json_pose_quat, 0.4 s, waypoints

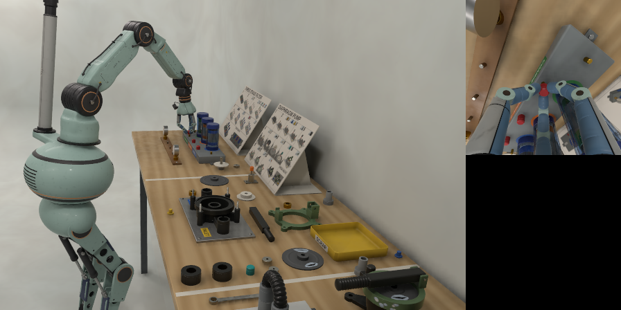R 557 43 66, 12 -7 -99, 87 -48 14, 13, tips 0 -14 146, 13 8 146, -12 7 146. Base. Camera -839 -1660 641, 68 67 -30, 71 -70 5
{"arm": {"position": [0.557, 0.043, 0.066], "rotation": [0.063, 0.859, 0.508, 0.033], "gripper": 0.013, "thumb": [0.000, -0.014, 0.146], "index": [0.013, 0.008, 0.146], "middle": [-0.012, 0.007, 0.146]}, "base": [0.000, 0.000, 0.000]}

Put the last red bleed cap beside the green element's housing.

{"arm": {"position": [0.556, 0.044, 0.058], "rotation": [0.063, 0.859, 0.508, 0.034], "gripper": 0.000, "thumb": [0.000, -0.003, 0.141], "index": [0.000, 0.001, 0.139], "middle": [0.001, -0.001, 0.139]}}
